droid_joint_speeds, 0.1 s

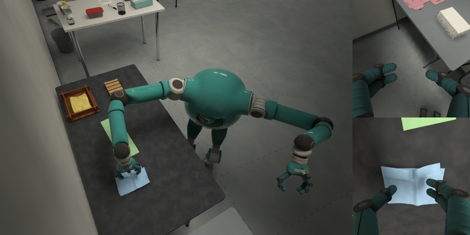R joints 113 81 -79 88 -80 84 80, 577 -344 51, 1 2 -100, -66 75 1, 61, tips 0 -39 145, 12 39 146, -12 40 146. L joints 21 95 37 122 -101 88 -41, 498 422 189, 57 12 -82, 20 -98 0, 56, tips 0 37 134, 12 -36 136, -12 -36 136. Torso joints 319. Base. Camera 987 -22 1136, -61 -13 -78, -27 96 4

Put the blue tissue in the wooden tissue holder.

[-0.11, 0.05, -0.01, 0.02, -0.03, -0.11, -0.05, 0.57, 0.000, 0.016, 0.001, 0.000, -0.010, 0.000, 0.000, -0.018, 0.001, 0.00, 0.00, 0.00, 0.00, 0.00, 0.00, 0.00, 0.56, 0.000, 0.000, 0.000, 0.000, 0.000, 0.000, 0.000, 0.000, 0.000, 0.000, 0.000, 0.000, 0.00]
